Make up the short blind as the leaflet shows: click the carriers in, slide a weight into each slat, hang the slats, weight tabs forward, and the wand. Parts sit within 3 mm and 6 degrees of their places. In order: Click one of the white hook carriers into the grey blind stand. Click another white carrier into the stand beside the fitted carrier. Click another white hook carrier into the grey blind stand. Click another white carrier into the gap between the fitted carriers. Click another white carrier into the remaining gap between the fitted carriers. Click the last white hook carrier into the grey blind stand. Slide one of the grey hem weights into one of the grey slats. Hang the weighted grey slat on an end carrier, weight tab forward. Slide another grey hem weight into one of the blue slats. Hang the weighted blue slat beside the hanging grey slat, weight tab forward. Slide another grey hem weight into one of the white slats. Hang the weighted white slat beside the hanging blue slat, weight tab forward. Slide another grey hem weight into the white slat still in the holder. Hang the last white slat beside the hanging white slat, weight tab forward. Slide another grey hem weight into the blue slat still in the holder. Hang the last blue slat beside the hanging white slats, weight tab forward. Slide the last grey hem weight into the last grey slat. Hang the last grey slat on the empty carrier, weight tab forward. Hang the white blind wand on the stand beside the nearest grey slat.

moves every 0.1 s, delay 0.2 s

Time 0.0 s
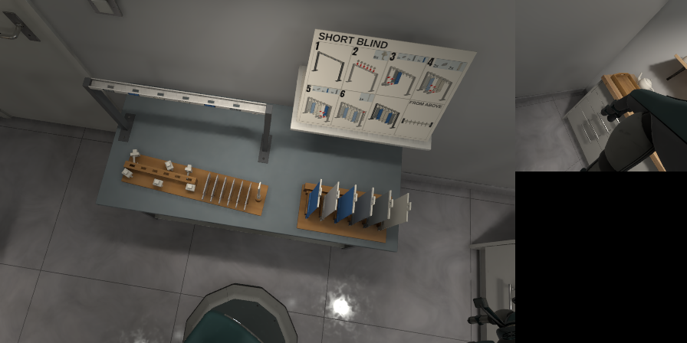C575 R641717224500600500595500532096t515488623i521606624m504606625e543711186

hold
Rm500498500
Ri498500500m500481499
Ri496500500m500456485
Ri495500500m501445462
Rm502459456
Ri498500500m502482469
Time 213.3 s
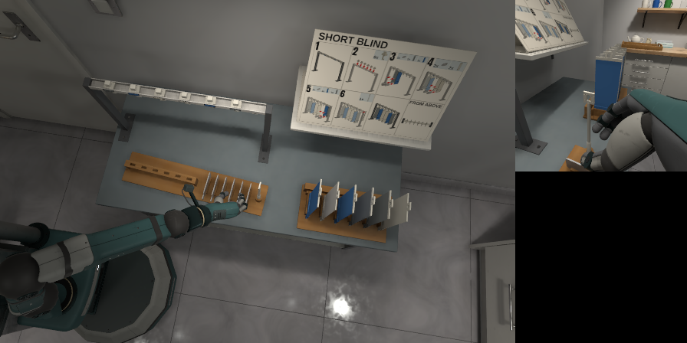C575 R486786300517580557597496477024t515525625i521565626m504564626e379705242

R526553491497501503500t500501500i500498500m500499500
R526545496498501502500t500507498i500496499m500498499
R524535500499501501500t501511497i499494498m500497499
R519525502t500499500i500501500m500501500
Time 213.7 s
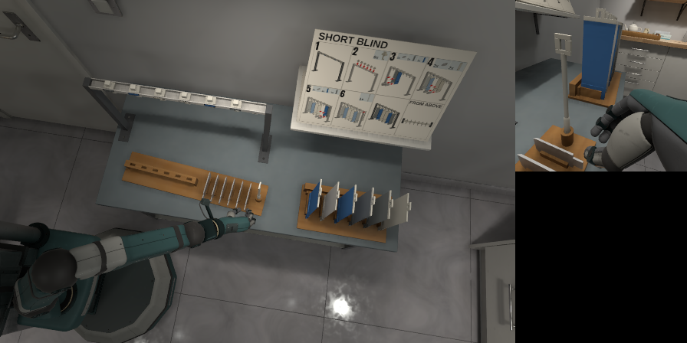C575 R495810294515584553597498475014t515531624i521559625m504561625e395716246

R514517502t500501500i499500500m500499500
R508508500500500500500t499495502i500506502m500502501
R503502499
hold
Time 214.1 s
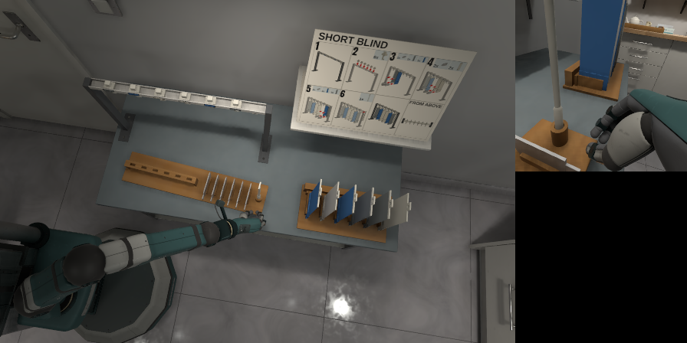C575 R502820295515584552597499475009t515535623i521558624m504560625e401723248

R500500500500500500500
hold
R500497500
R500492500e500493500
R500487500e500486500
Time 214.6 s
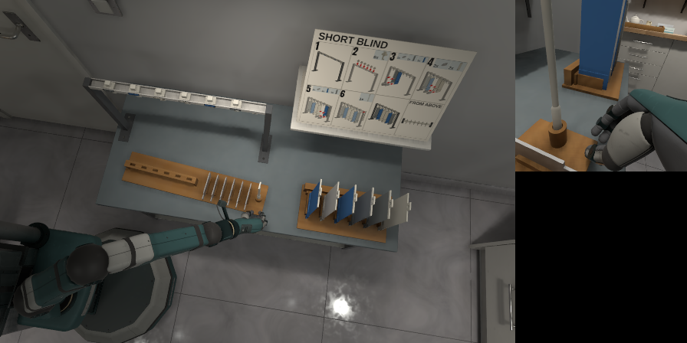C575 R503820295515584552597499475014t515532624i521561626m504561625e402724248

R500482500e501481500
R500478500e499478500
R500472500e497476499
R499475499e498477499
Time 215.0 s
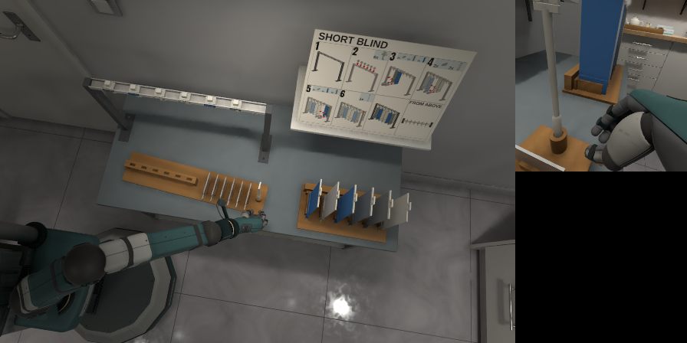C575 R503815295515584552597499475014t515532624i521561626m504561625e402718248

R499479499e500479500
R500480500e501479500
R500479500e501479500
R500478500e500479500
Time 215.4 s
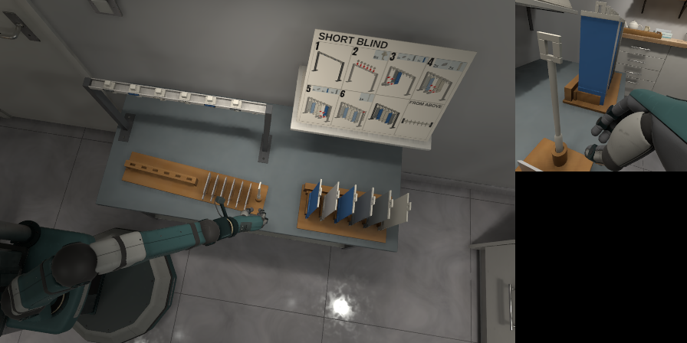C575 R503804295515584552597499475014t515532624i521561626m504561625e401708248

R500480500e500480500
R500480500e500480500
R500480500e500480500
R500480500e500480500
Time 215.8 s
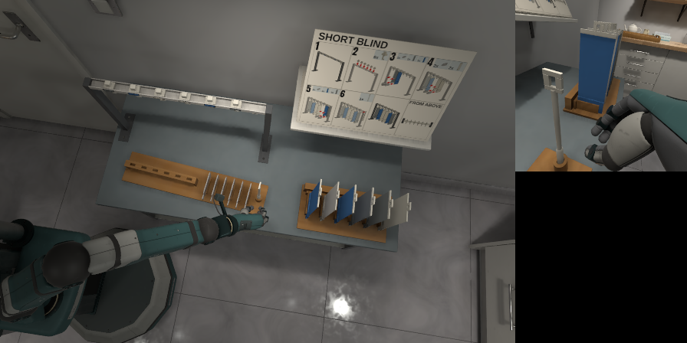C575 R503795295515584552597499475014t515532624i521561626m504561625e401699248

R500480500e500480500
R500481500e501480500
R500480500e500479500
R500479500e500479500
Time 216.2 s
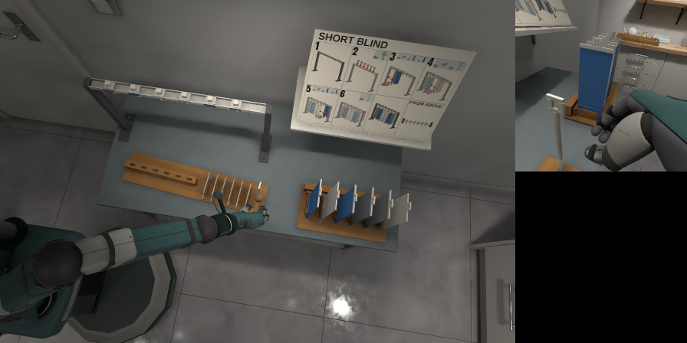C575 R503786295515584552597499475014t515532624i521561626m504561625e401689248

R500479500e500479500
R500482500e501481500
R500488500e502485501
R500494500e502491501
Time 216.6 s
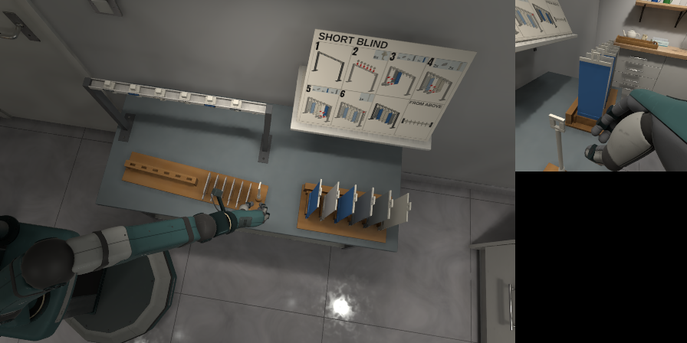C575 R503777295515584552597499475014t515532624i521561626m504561625e401680248

hold
hold
R497509500
R494520501
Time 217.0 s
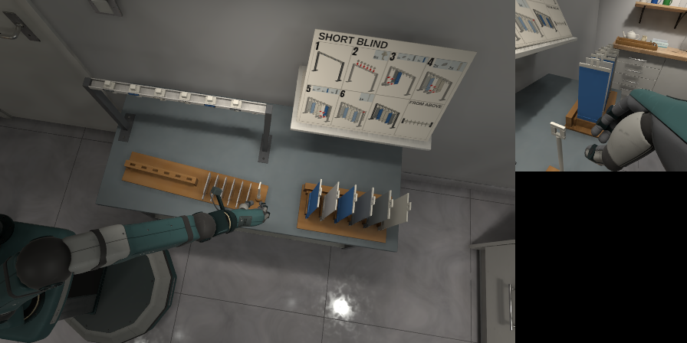C575 R503775295515584552597499475014t515532624i521561626m504561625e402678248

R490533503500499500500
R487541504
R486545504500498500500
R486545504
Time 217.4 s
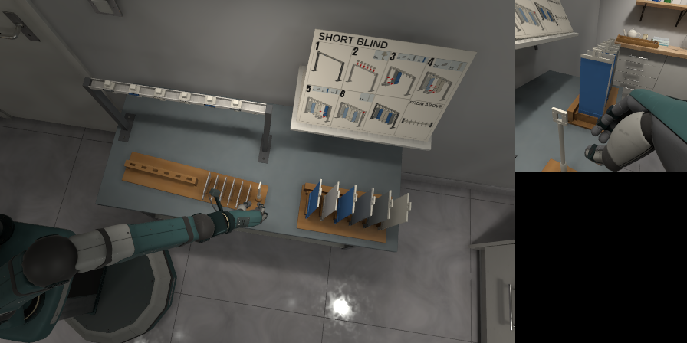C575 R500783296514584552597499475014t515532624i521561626m504561625e404681250

R488540504500499500500
R490533503500499500500
R493524502
R495516501
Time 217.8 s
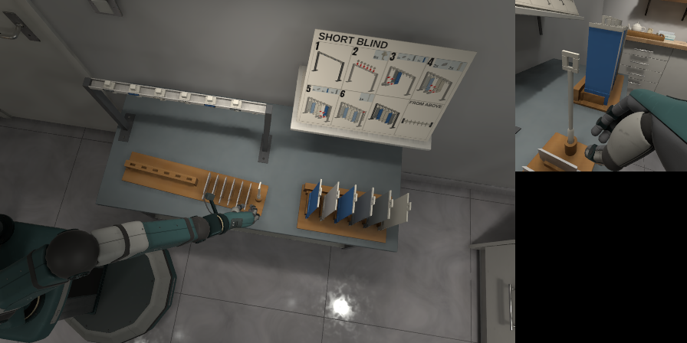C575 R495802298513584552597499477014t515532624i521561626m504561625e409690253

R497508501
hold
hold
hold
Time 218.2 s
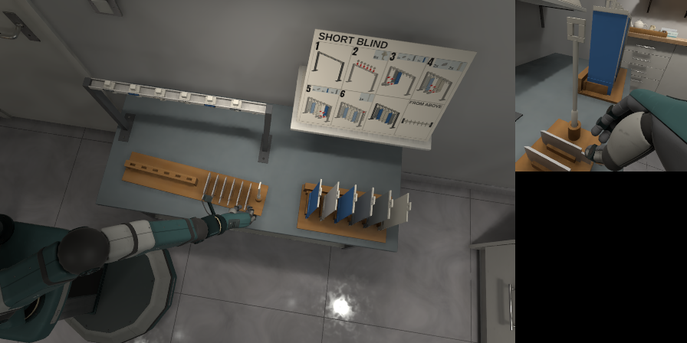C575 R492809298513584552598499478014t515532624i521561626m504561625e411694255

R501510502500500500500
R501520505500499500500
R502522507
R502518506
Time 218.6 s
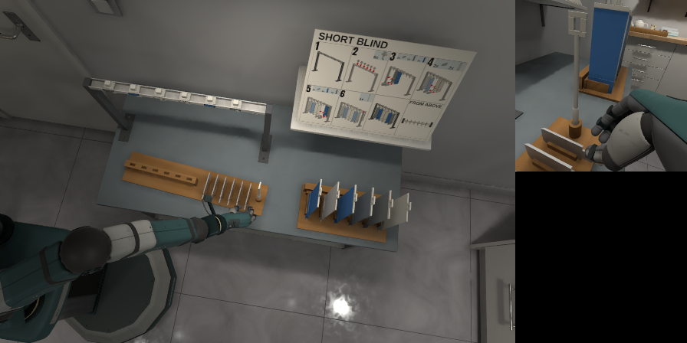C575 R492812299512584552598499478014t515532624i521561626m504561625e412696255

R501515504
R500513503500500500500
R500507501
R500502500
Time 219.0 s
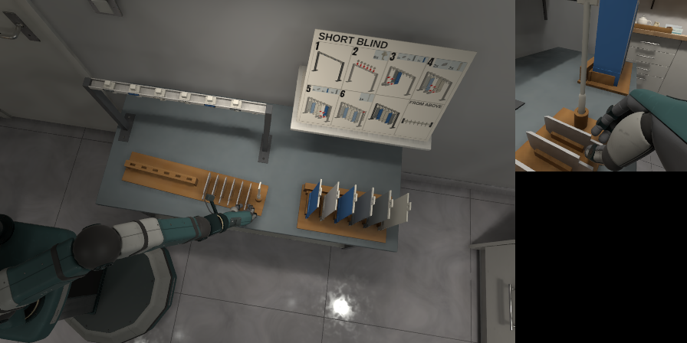C575 R493820301512584553598499479014t515532624i521561626m504561625e414703258

hold
Rt500505500i500494500m500495500
hold
Rt500505500i500494500m500495500
Rt500504500i500493500m500495500
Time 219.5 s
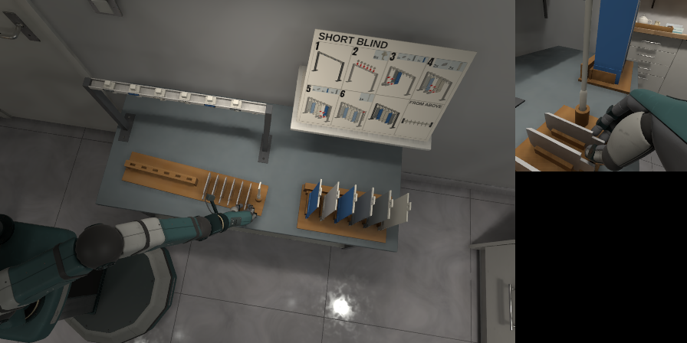C575 R493821302512584553598499480010t515534624i521559626m504559625e415705258

R500500500t500504500m500495500
Rt500504500m500495500
Rt501508497i500492497m500498498
Rt503525488i498481491m500493495
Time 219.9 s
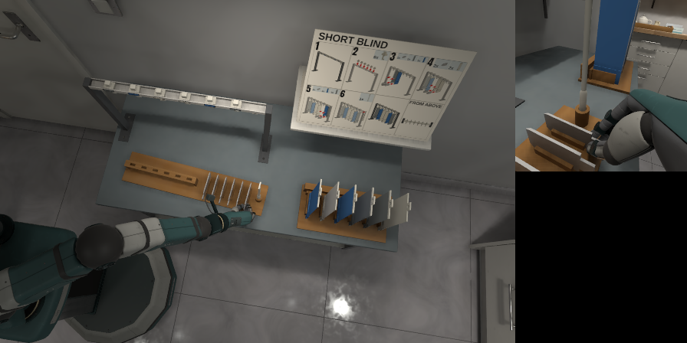C575 R493821302512584553598499480001t515538625i521554627m504554626e415705258

Rt506539477i497472484m501487492
Rt507542473i496470482m501486492
R500496500m500486492
R500490501t506541474i496470482
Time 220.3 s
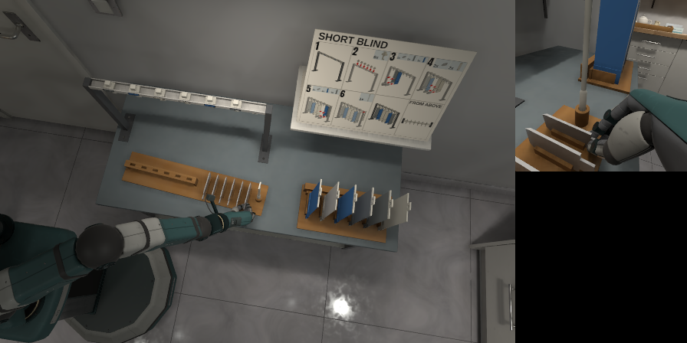C575 R493821302512584553598499479000t516540624i523551626m505552625e415705258

R499484501
R499480501
R499476501
R500473501
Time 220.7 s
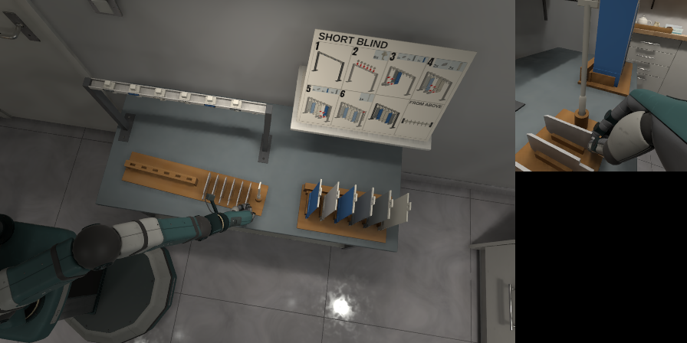C575 R493818302512584553598499479000t515540623i521552626m504552624e414702258

R500474500
R500479500
R500488500500500501500
R500495501
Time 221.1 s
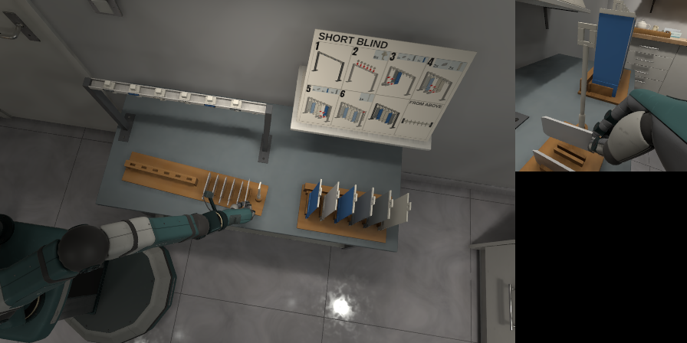C575 R493806302512584553598499479000t515540623i521551626m503552625e410692256

hold
hold
hold
R490500492500500499500
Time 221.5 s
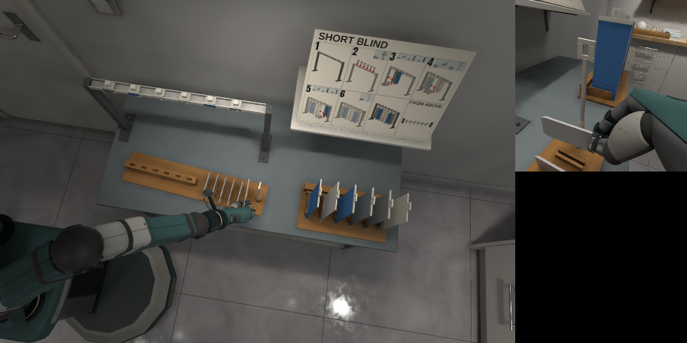C575 R493804302511584553598500479000t515540623i521551626m503552625e409691256

R478502483500501498500
R465504473501502498500
R456508467501502498500
R451512464500502497500
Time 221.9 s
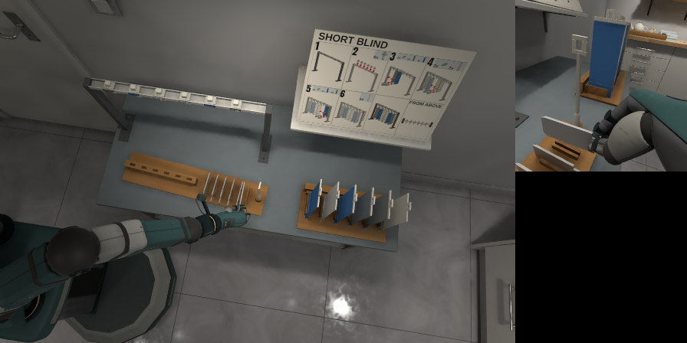C575 R485805295514584553598498478000t515540623i521551626m503552625e408687253

R451515464500502498500
R457517469500503499500
R466517476500502499500
R476514483500501499500
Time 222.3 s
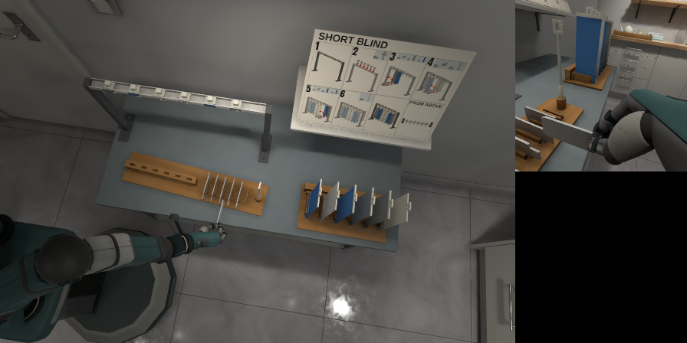C575 R467810281518583552597495475000t515540623i521551626m503552625e407684250

R484510488500501500500
R491505494
R497501498500500500500
hold
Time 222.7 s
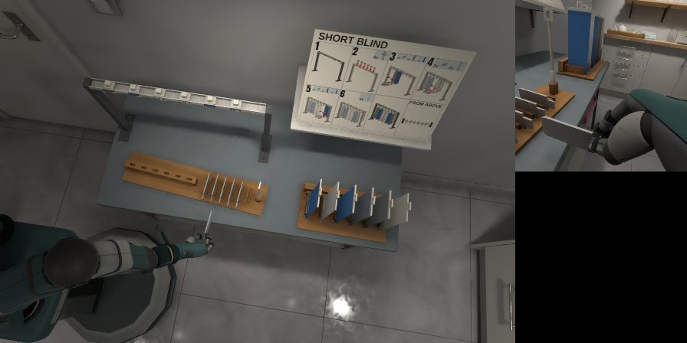C575 R458815274521583552596493472000t515540623i521551626m503552625e409687249

hold
hold
B504500500
B511500500
B520500500
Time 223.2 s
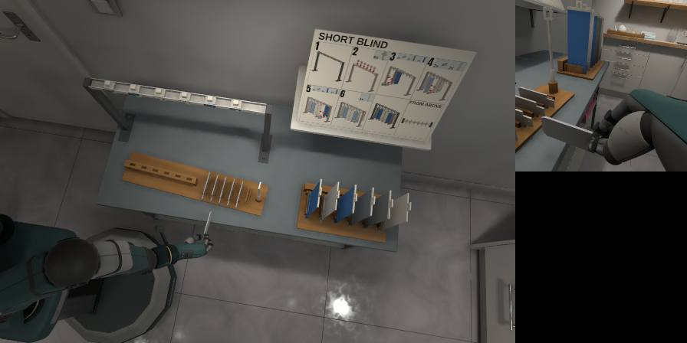C575 R458815274521583552596493472000t515540623i521551626m503552625e409687249

R501501500i497469481 B529500500
B537500500
B543500500
B550500500
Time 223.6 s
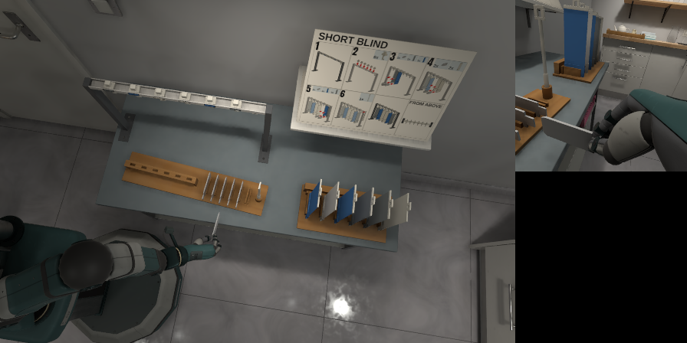C575 R467815273521583552596493472000t515540623i521551626m503552625e417687248

B555500501
B561500501
B565500500
B568500500
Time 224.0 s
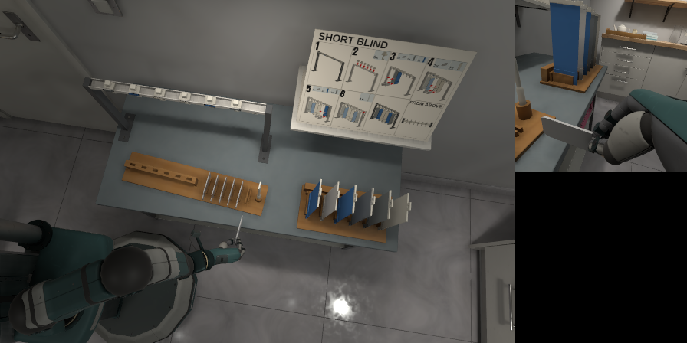C575 R492815270521583552596493473000t515540623i521551626m503552625e444687244

B570500500
B572500500
B571500500
B571500501
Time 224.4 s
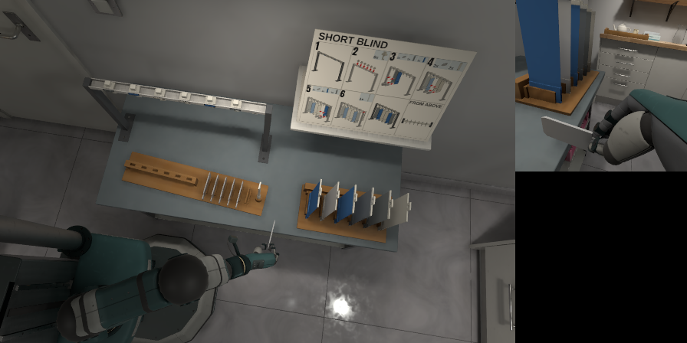C575 R518815266521583552596493473000t515540623i521551626m503552625e466687241

B569500501
B567500500
B563500500
B558500500
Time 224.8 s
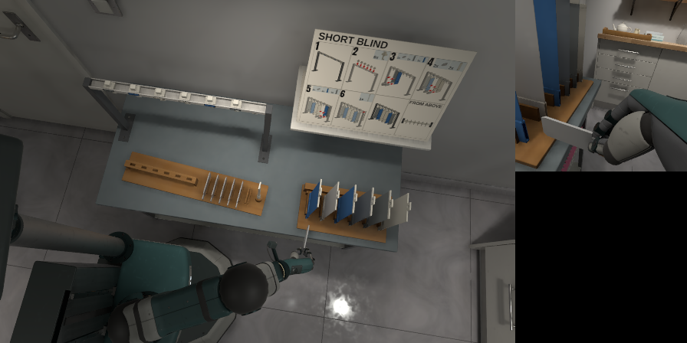C575 R548815262520583552596493473000t515540623i521551626m503552625e496687237

B552500500
B547500500
B540500500
B532500500
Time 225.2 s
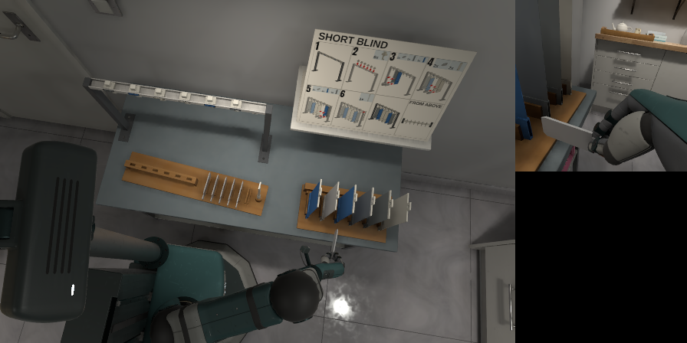C575 R575815259520583552596493473000t515540623i521551626m503552625e526687233

B524500500
B516500501
B508500500
hold
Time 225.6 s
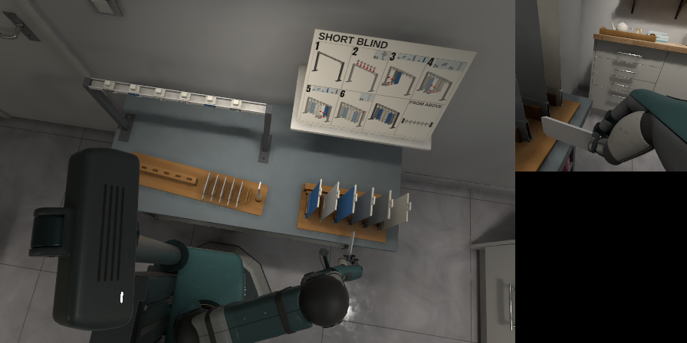C575 R585815257520583552596493473000t515540623i521551626m503552625e536687232

hold
hold
hold
R496504504500499500500
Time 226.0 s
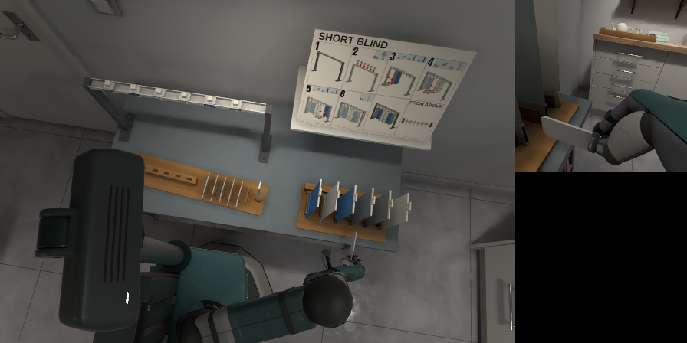C575 R586815257521583552596493473000t515540623i521551626m503552625e538687232

R492508508500498500500
R494507506
hold
hold
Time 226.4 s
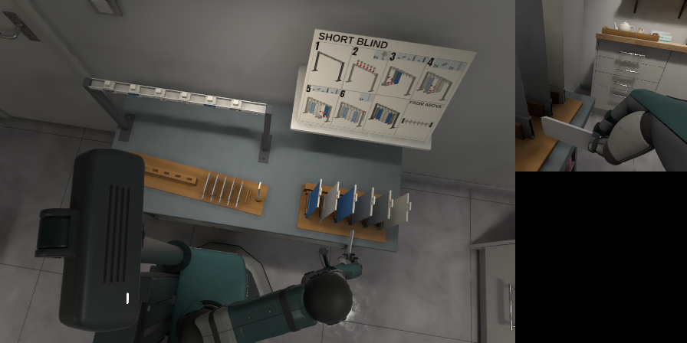C575 R584817259519583552597493475000t515540623i521551626m503552625e539689233

hold
R502504505500499500500
R503509510
R503508510501498500500
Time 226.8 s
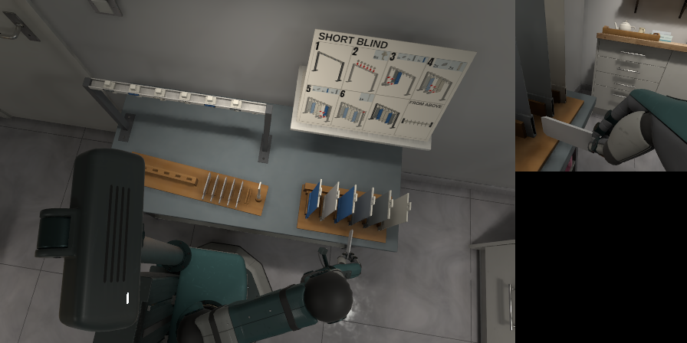C575 R584817259519583553597493475000t515540623i521551626m503552625e539690233

R503504509
R502501508
R503500508500499500500
R503500508500498500500
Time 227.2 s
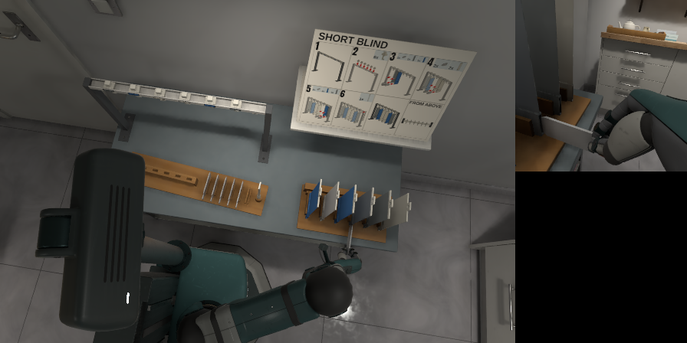C575 R585820264518582554597494477000t515540623i521551626m503552625e540693236

R502500508
R502500505
hold
hold
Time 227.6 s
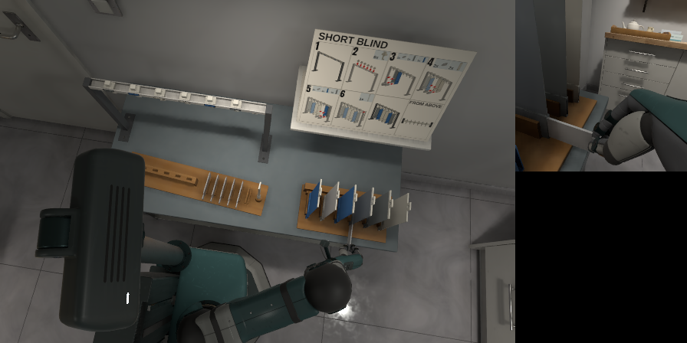C575 R586820267517582554598494479000t515540623i521551626m503552625e539693238

hold
R501500507501499500500
R503500513501498500500
R504500516501497500500
R504500517
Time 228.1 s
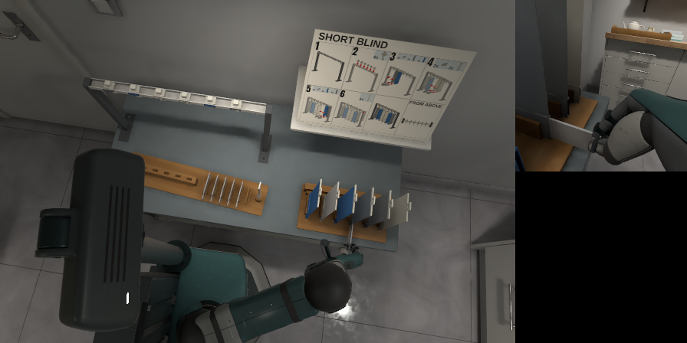C575 R587820268517582555598494479000t515540623i521551626m503552625e539693238

R503500517501497500500
R503500516
R503500515501498500500
R502500514500498500500
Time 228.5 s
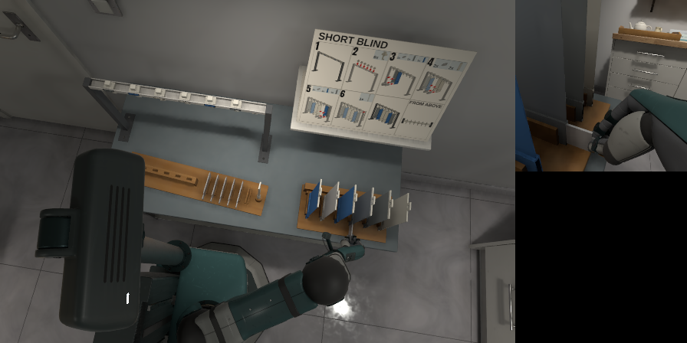C575 R588821275515582556598494483000t515540623i521551626m503552625e538694241

R501500509
hold
R499499501500500500500
hold
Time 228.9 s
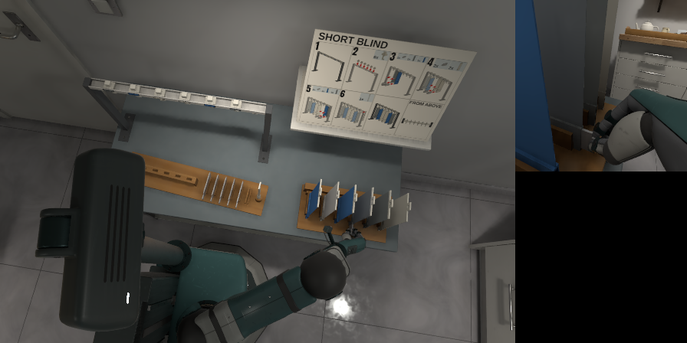C575 R589821281513581557599494486000t515541623i521552626m503552624e538695244

R500500500t504532483i498475486m501489494
Rt501512496i499491497m501496499
Rt500499500i500501500m500501500
Rt500497500i500503500m501503500
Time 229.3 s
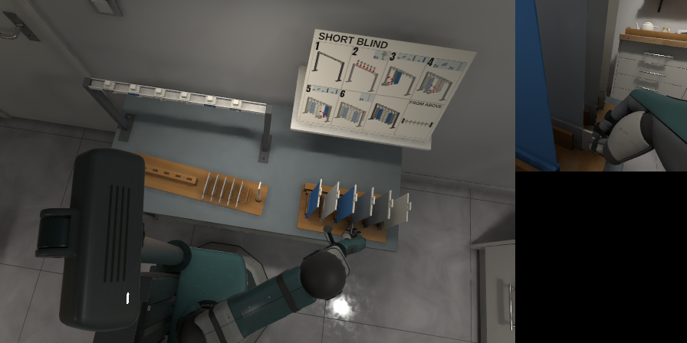C575 R589821281513581557599494485000t515540623i521552626m503552624e538695244

Rt500496500i500505500m500505500
Rt501493500i500510499m500508500
Ri500508499m501506500
Rt501497500i500504499
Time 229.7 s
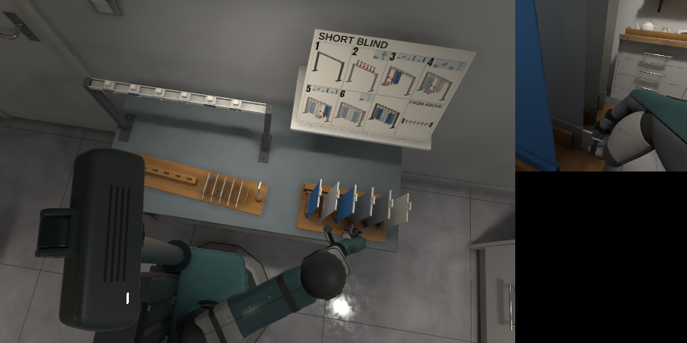C575 R589821281513581557599494486005t514536624i521556626m503556625e538695244

R499500499t500501500i500499500m501500500
R499500491500502500500t501509498i500494499m500497499
R499500483500503500500t500504500i500497500m500496500
R501501487500503500500t500502501i500496501m500496501
